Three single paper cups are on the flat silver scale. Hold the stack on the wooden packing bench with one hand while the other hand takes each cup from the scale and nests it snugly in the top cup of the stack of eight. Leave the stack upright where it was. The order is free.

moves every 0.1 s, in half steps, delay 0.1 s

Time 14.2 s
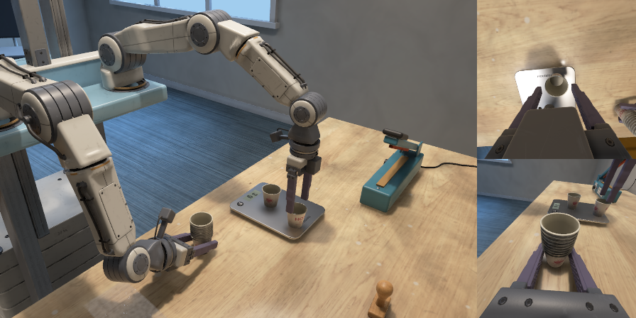C529 R484654424550542576584500445045e426562396 L539640441500600500438500422061e485543477

L500524500500500500496
L500520500
L500512500500500500497
hold
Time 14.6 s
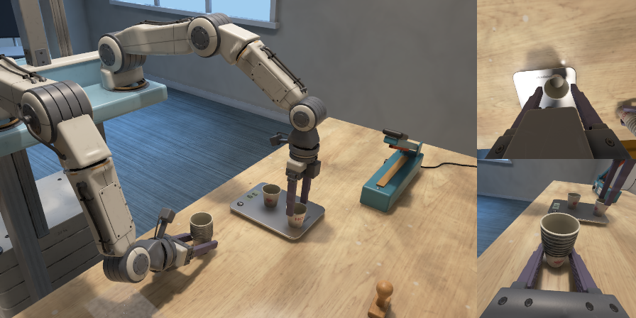C529 R484654424550542576584500445045e426562396 L539643441500600500438500422057e485545476

L500502500500500500497
hold
hold
hold
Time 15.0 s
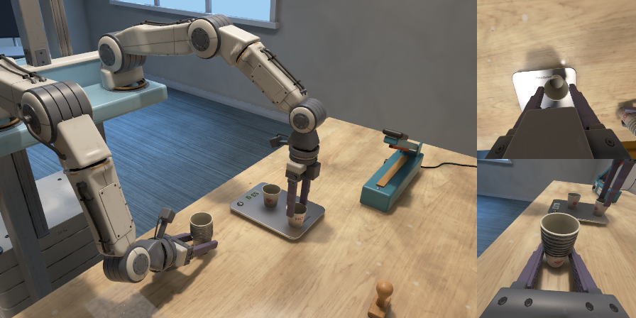C529 R484654424550542576584500445045e426562396 L539644441500600500438500422052e485546476

hold
hold
hold
hold
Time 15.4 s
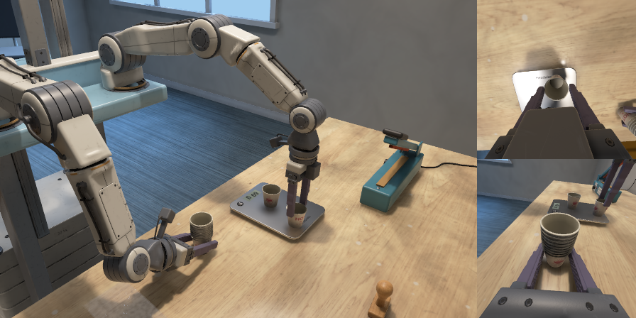C529 R484654424550542576584500445045e426562396 L539644441500600500438500422052e485546476

hold
hold
hold
L500500500500500500497
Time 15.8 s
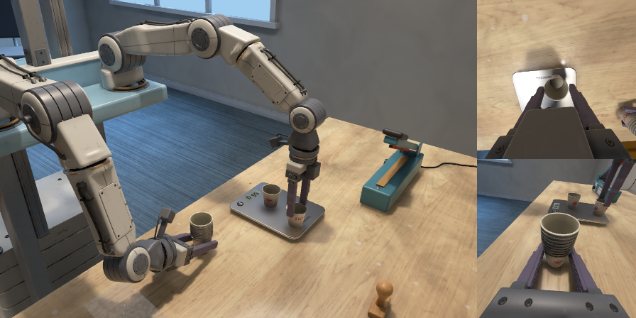C529 R484654424550542576584500445045e426562396 L539644441500600500438500422051e485546476

L500500500500500500509
hold
L500500500500500500497
hold
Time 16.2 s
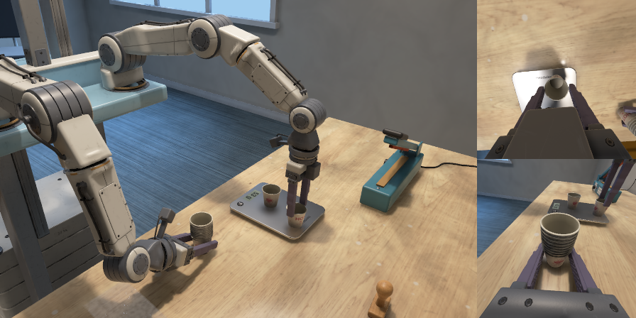C529 R484654424550542576584500445045e426562396 L539644441500600500438500422051e485546476

L500490500
L500468500500500500509
L494436498
L483406494
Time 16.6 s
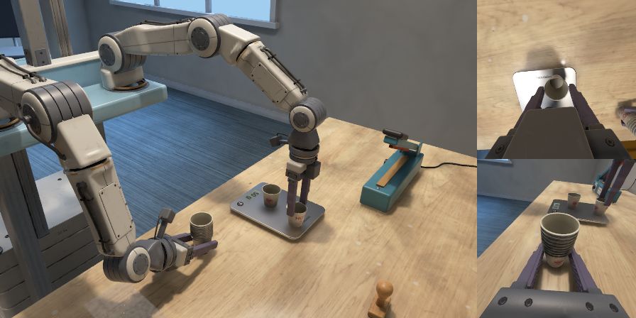C529 R484654424550542576584500445045e426562396 L540643441500600500438500422051e485545476

L463394486
L432406476
L404432466500500500509
L383458460500500500509
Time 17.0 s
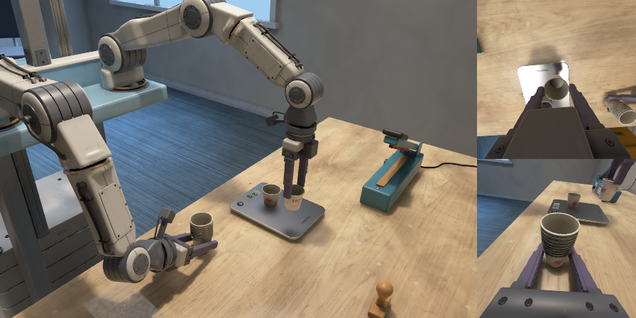C529 R484654424550542576584500445045e426562396 L535627439500600500438500422052e480532477

L373476456500500500509
L369486455
L368490455499500502509
L368492453
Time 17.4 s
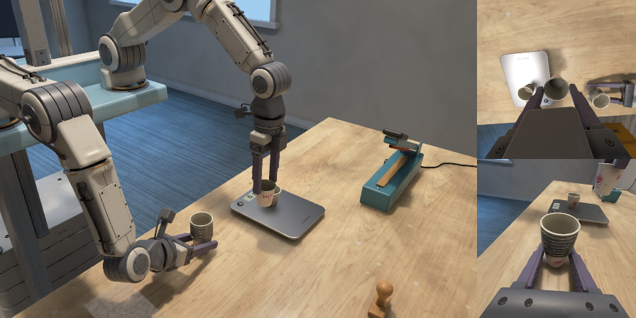C529 R484654424550542576584500445045e426562396 L515622432501600500438501422053e469519474

L370492453
L371492456
L385498460
L409508468
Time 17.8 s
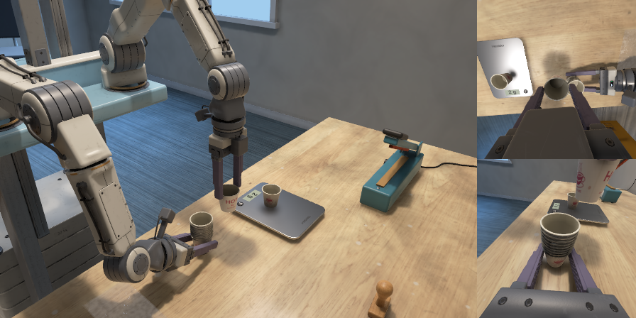C529 R484654424550542576584500445045e426562396 L494621425500600500438500422053e458512470

L439516480
L468514489
hold
hold
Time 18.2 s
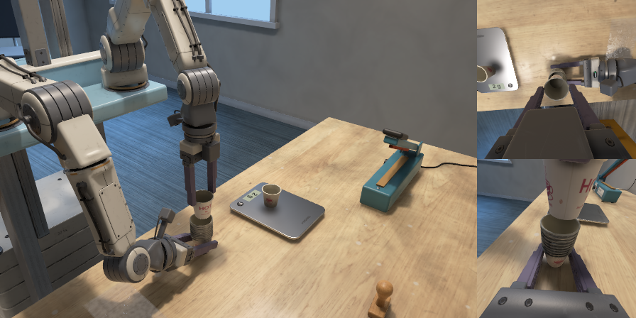C529 R484654424550542576584500445045e426562396 L482622421500600500438500422053e452511468

hold
L500512500
L500526500
L500544500
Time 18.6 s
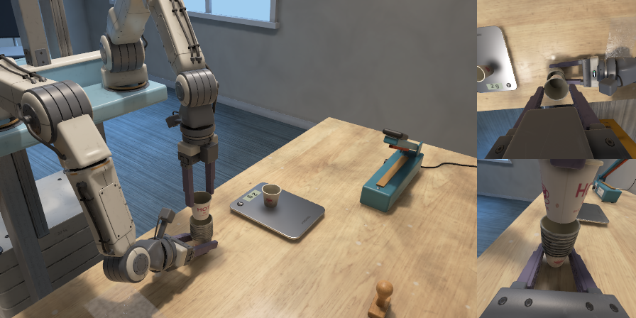C529 R484654424550542576584500445045e426562396 L481623420500600500438500422053e452511467

L500552500
L500554500
L500550500
L500540500
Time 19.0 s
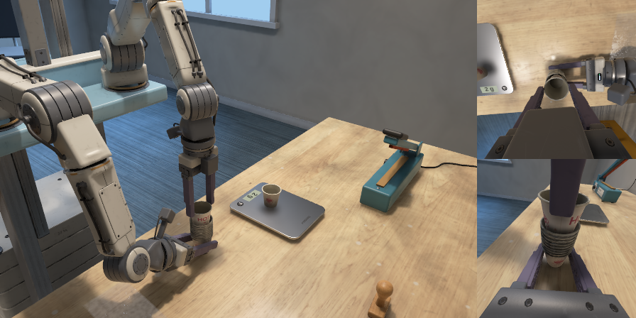C529 R484654424550542576584500445045e426562396 L481629420500600500438500422053e453515465

L500528500500500500510
L500516500500500500508
hold
hold
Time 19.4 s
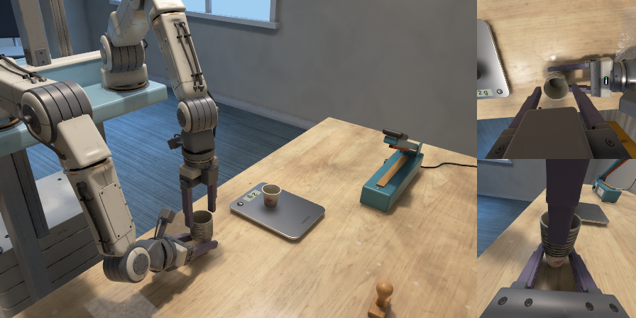C529 R484654424550542576584500445045e426562396 L481636420500600500438500422062e455518463

hold
hold
L503474503
L511452510
L539448536
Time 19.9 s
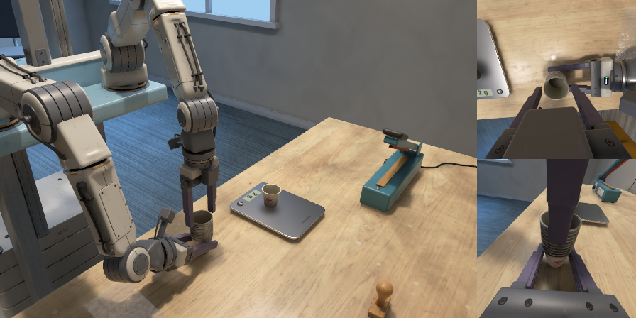C529 R484654424550542576584500445045e426562396 L481635421500600500438500422061e455518463

L567466564
L591490589
L600504598
L604510601
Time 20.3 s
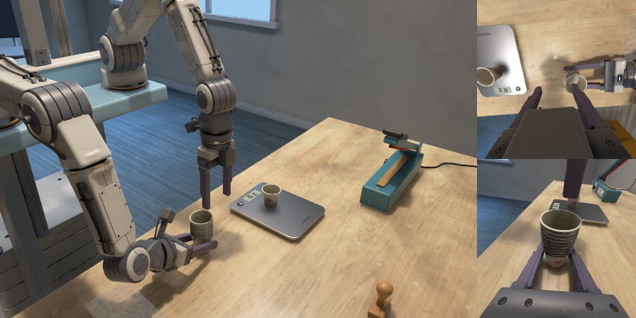C529 R484654424550542576584500445045e426562396 L492629431500600500438500422061e458514469

L606512602
L606512602
L604514601
L600522598
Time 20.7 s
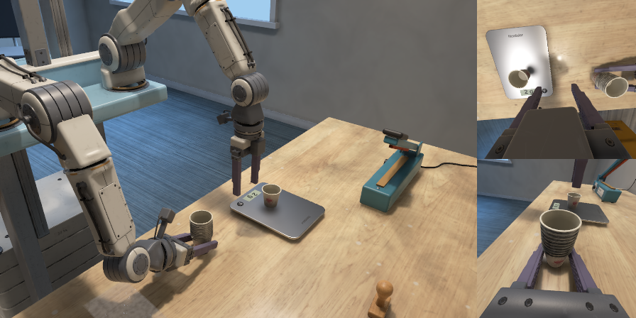C529 R484654424550542576584500445045e426562396 L509631447499600500438499422061e468515478

L592532591
L572542570
L545548544
L520538521
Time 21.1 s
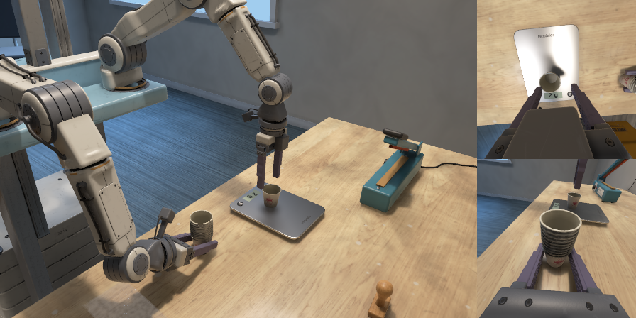C529 R484654424550542576584500445045e426562396 L522635460499600500438499422061e478520486

hold
hold
hold
L500500500
hold
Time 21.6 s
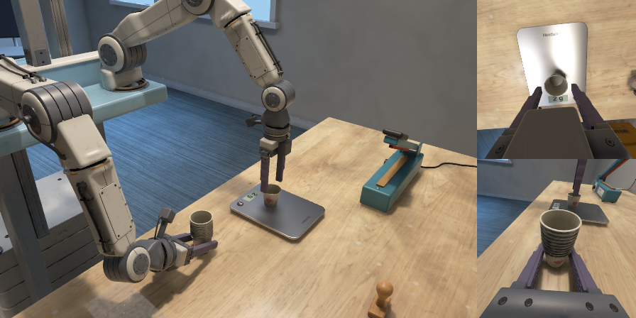C529 R484654424550542576584500445045e426562396 L525640462500600500438500422061e481523486

L500506500
L500514500
L500522500500500500497
L502522501500500500496
L502516501
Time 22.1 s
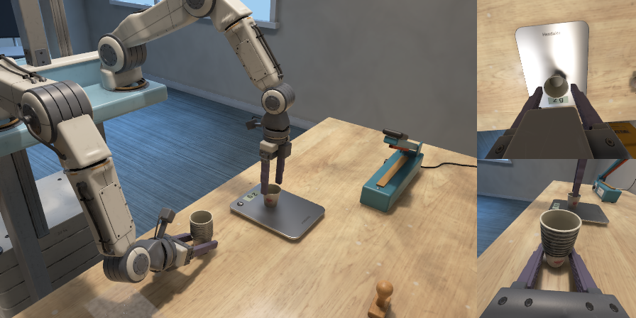C529 R484654424550542576584500445045e426562396 L525643462500600500438500422057e481524486

L502508501500500500497
L500504500
hold
L500502500500500500497
